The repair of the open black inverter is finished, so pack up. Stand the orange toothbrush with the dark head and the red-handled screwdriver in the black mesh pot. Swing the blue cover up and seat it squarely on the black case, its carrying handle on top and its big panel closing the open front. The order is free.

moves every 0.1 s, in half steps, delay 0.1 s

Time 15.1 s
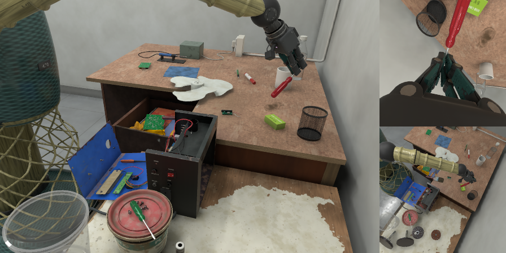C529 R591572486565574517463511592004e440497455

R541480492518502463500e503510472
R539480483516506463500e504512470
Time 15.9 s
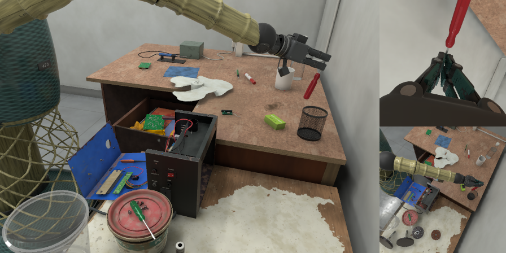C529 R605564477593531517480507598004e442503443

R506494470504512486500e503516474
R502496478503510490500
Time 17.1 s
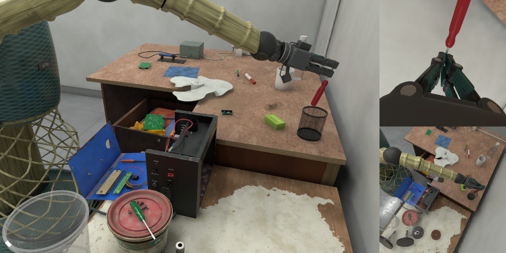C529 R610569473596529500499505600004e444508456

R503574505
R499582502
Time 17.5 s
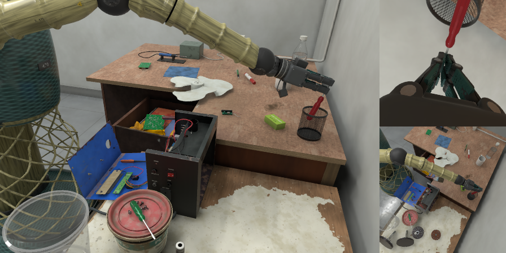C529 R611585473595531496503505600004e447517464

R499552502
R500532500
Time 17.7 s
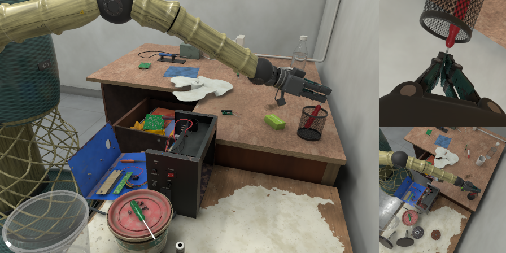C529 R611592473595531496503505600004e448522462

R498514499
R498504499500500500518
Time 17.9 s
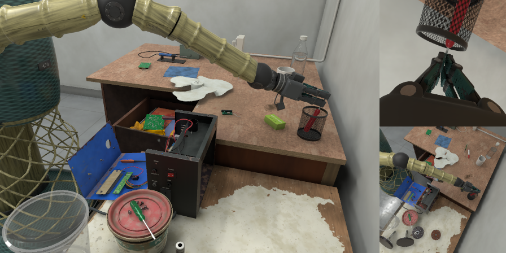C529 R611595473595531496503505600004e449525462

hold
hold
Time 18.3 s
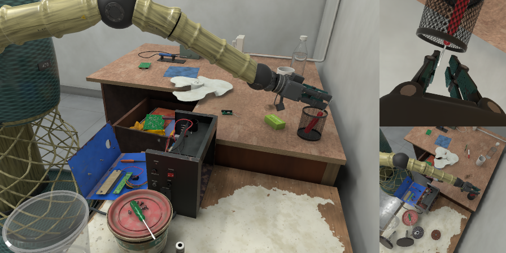C529 R611596473595531496503505600024e449525461

hold
R468472502
R433446503e469388475
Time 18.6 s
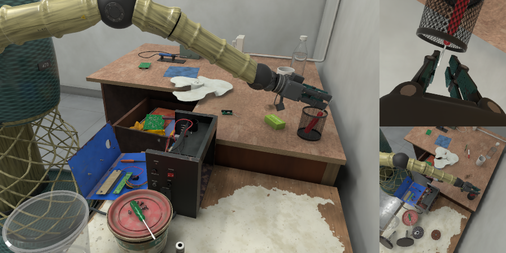C529 R610596473595531496503505600024e449525462

R414434505499502504500e460374479
R411454508500502508503e456386493
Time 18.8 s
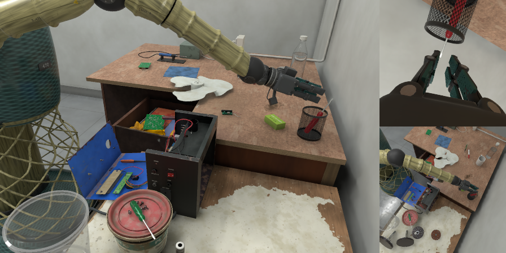C529 R601588473595531496503505600024e446513459

R410476512503502513500e455396507
R404490512504504517500e453404521
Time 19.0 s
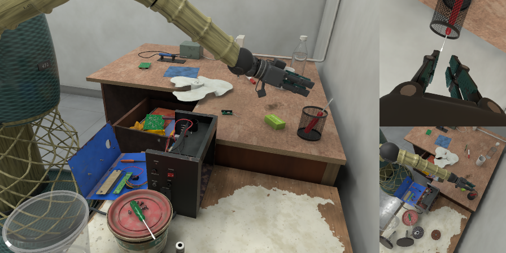C529 R589584475593535495504505600027e439495458

R399494513505504520500
R397498515505504522503
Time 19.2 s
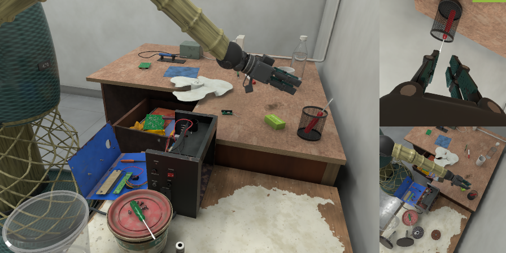C529 R581583476592540494505504600027e436490459

R398502513505506522500
R397502515503506521500e448430526
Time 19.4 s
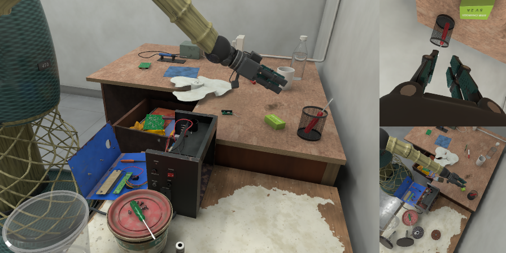C529 R569584477588547494506502600030e431481461

R397500515503506521500e446434523
R398500511505506522504e445438527
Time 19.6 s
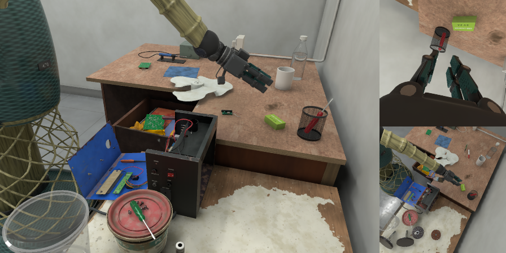C529 R558584479584553492508502600030e425473463

R398500513505506522500e448442517
R395500514505504522500e447444513
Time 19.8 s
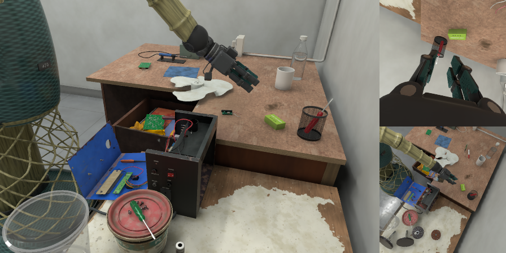C529 R547584480580559492510501600034e420467465

R396502512505504522500e450448503
R397502515505506522500e452454487
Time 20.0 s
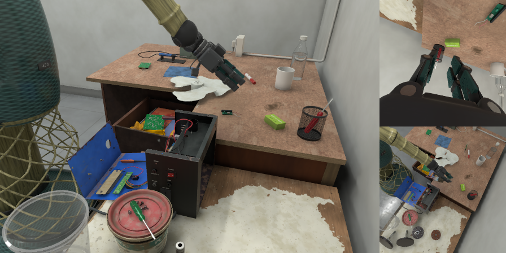C529 R535584481575565491511500599034e414461465

R397502515505506522500e454458478
R395502514505504522500e455462466
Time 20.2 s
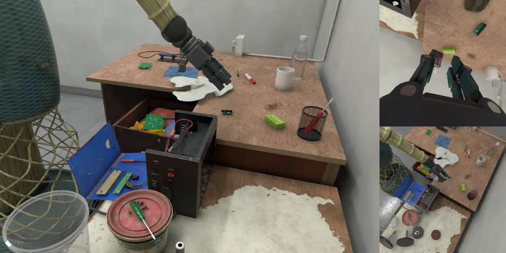C529 R524584483570571491513500599034e409456462

R395502514505504522500e459466458
R398504511505504522500e461470469
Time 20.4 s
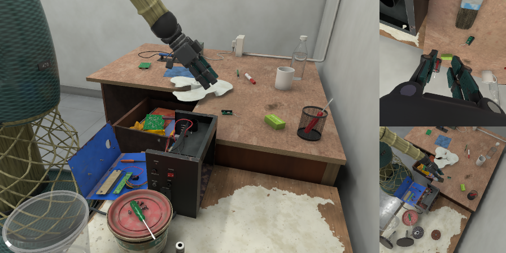C529 R510584484563577491515499599034e402450456

R402510503503504521500e464474470
R406514496503504521500e470482457
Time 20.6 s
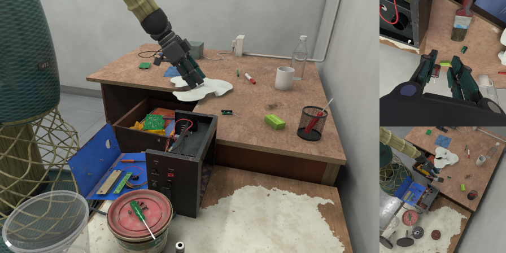C529 R502584485559580491516499599034e400448455

R411520483505506522500e478490443
R414524473505506522500e485496432
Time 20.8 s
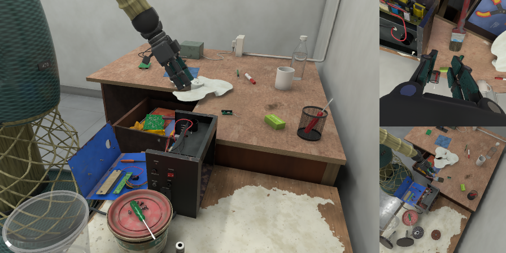C529 R492586484553585491518500598034e396446452

R420530465505504522500e491502425
R425536456505504522500e495510422
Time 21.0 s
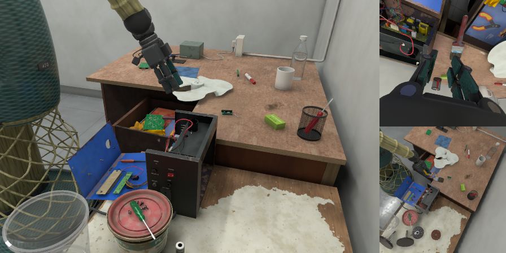C529 R482589480546588491520499598034e394445445

R430544445505506522500e500516419
R434548437505506522500e503522416
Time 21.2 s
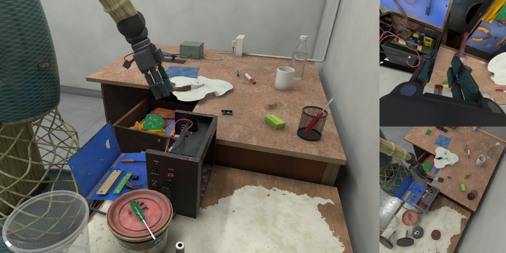C529 R475593475539592492522499598034e393445438

R436550436505504520500
R442554437503504519500
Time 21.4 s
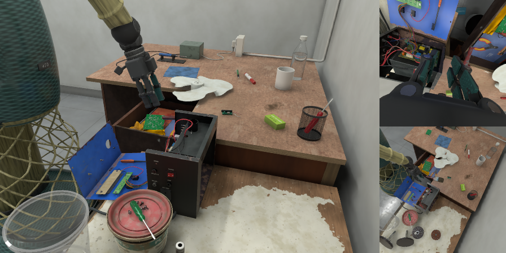C529 R468598468532595493524499597034e393447429

R454562445502504517500
R469570459503504513500e535534476
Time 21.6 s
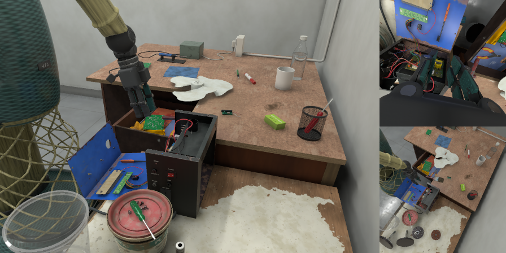C529 R462604461525597494525500597034e394450421

R489580472e553536512
R505590483499500504500e568544532
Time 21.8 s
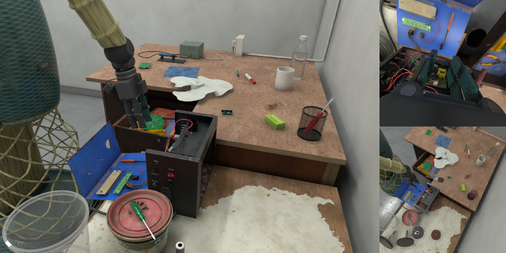C529 R459613457521598495526500597034e398454417

R513596491e577552547
R518592494e574554548
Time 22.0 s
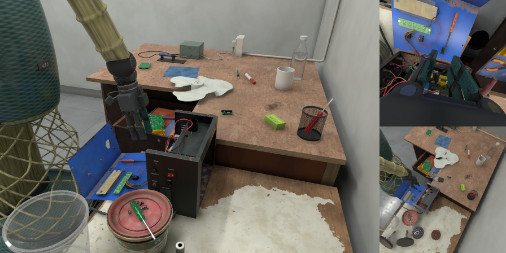C529 R460623455520598494526500597034e405459420

R515566498e555542535
R509538498e530526518
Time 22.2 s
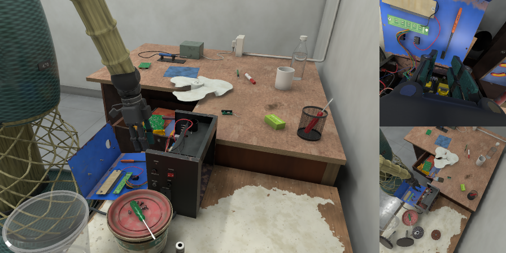C529 R462633455519598494526501597034e413465425

R504516499
hold
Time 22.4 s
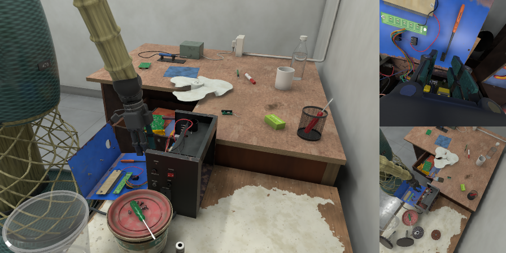C529 R463636454520598494526501597034e417468428

hold
hold
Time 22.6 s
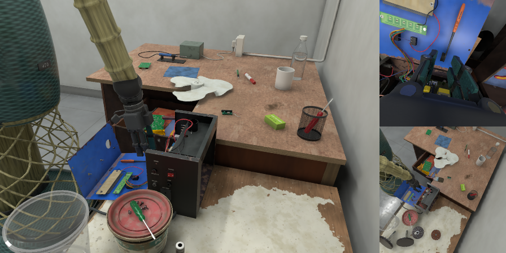C529 R463636454520598494526501597034e418469428

hold
R506524502500502500500
R512548503
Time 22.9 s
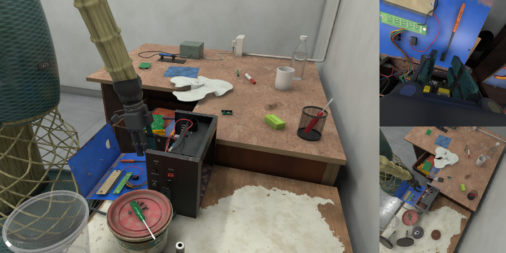C529 R463636454520598494526501597034e418469428

R512552503500502500500
R510538501
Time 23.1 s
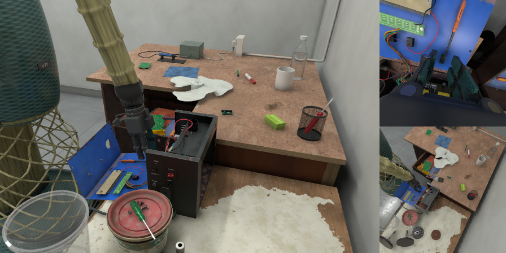C529 R464641455520598494527501596034e421473428

R504524499
R504516499
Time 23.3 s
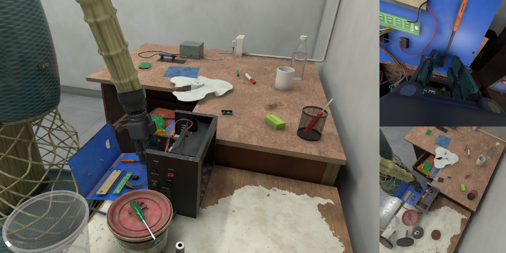C529 R465646455520598494527500596034e424477428

R502510501
R500506500
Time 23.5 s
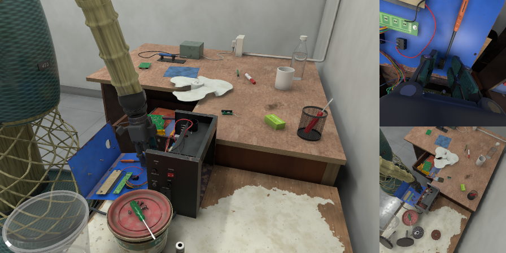C529 R466648455520598494527500596034e426479427

R500502500500500500503
hold
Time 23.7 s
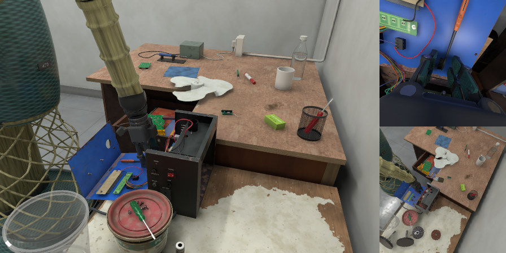C529 R466648455520598494527500596034e426480427

hold
R499500502500500500463
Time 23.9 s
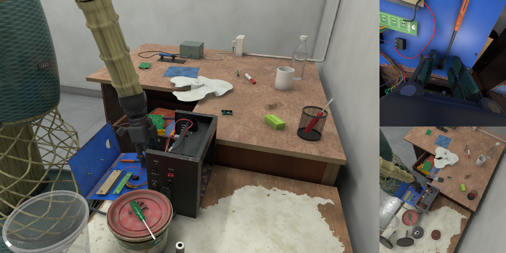C529 R466648455520598494527500596037e426480427

hold
hold
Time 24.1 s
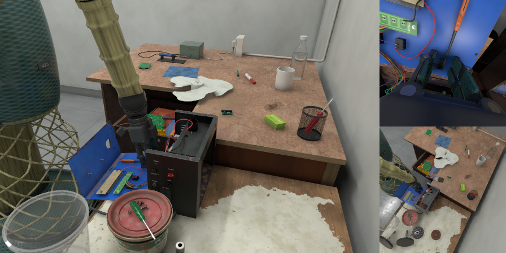C529 R466648455520598494527500596037e426480427

hold
hold
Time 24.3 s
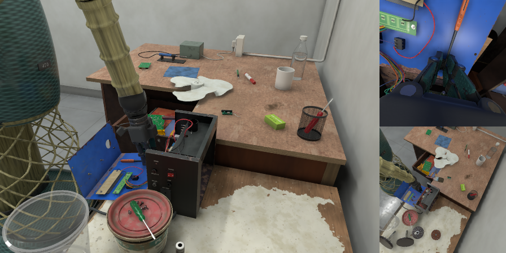C529 R466648455520598494527500596013e426480427

hold
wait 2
R491458502
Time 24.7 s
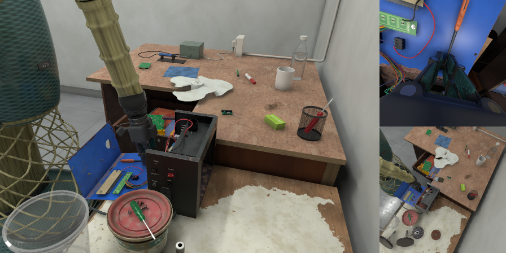C529 R466648455520598494527500596013e426480427

R483414504e445422521
R477394509
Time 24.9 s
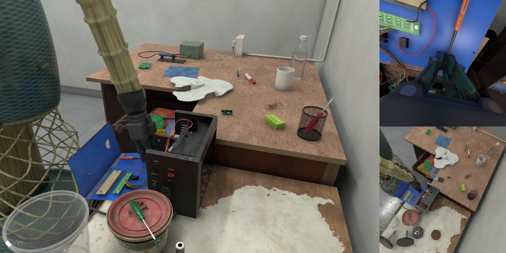C529 R464639455520598494527500596013e420471429

R479398509500500500500
R489404512501500498500
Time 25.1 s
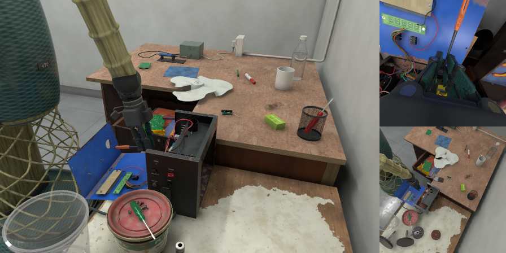C529 R462628456521598494527500596013e412463428

R495404517501500496500
R506408526500498492500e437450490
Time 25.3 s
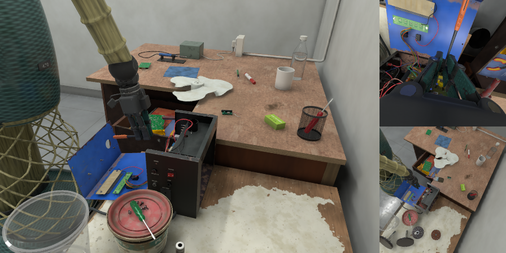C529 R461620457522597494527500596013e408459426

R520414534499498487500e444450518
R534422544498498483500e453454544
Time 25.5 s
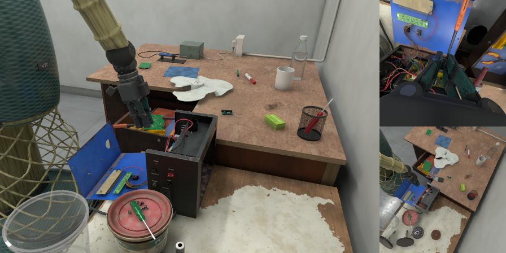C529 R462610460526596494526499596013e400454424

R543424550499498479500e461456562
R550426554498498475500e465458578
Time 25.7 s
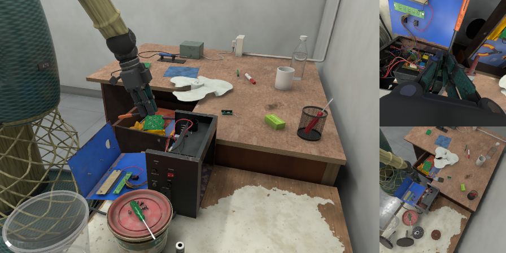C529 R467600466534594494526497597013e393446432

R553428557499496473500e467462587
R558434554498496475500e470470583
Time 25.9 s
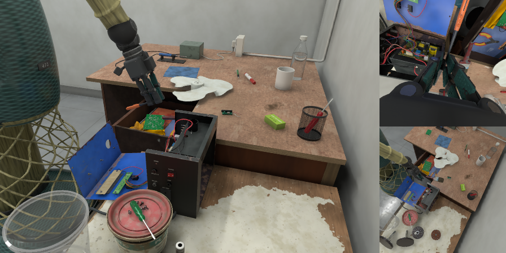C529 R472594471541591494525496597013e391444437

R563438545498496475500e478480567
R567446536498496475500
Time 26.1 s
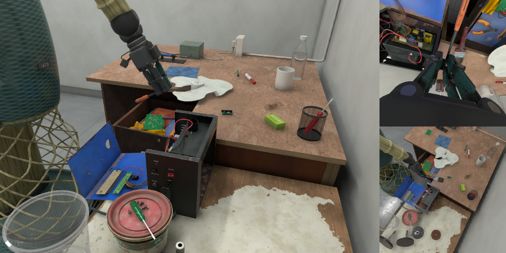C529 R478587477549587494523494597013e388441446

R571450529500498475500
R575458522500498477500
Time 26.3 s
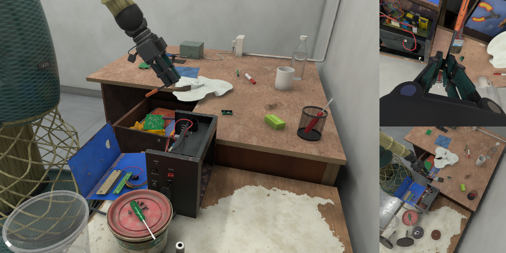C529 R485581481557582494521493597013e387439451

R579464512499498479500
R586472502499498479500
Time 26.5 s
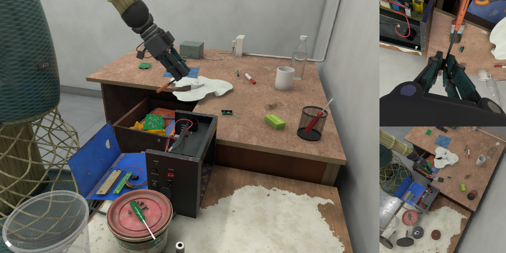C529 R493577483563577494520491598013e388440452

R592478495499496479500
R596486488499496479500e554544444
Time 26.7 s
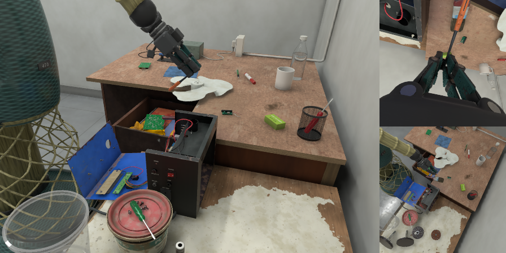C529 R503574483569572495518490598013e392442450

R601490479499498479500e556550442
R602494475499498481500e558554445
